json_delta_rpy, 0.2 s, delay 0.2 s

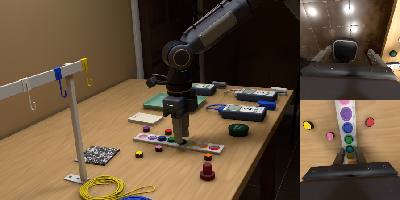R 491 -536 30, 0 0 -100, -99 -14 0, 32. L 479 -57 264, 0 0 -100, 0 -100 0, 110. Camera 1248 -29 429, -74 -60 -31, -61 79 -7

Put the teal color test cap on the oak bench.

{"right": {"position": {"x": 0.6, "y": -0.4, "z": -1.8}}}
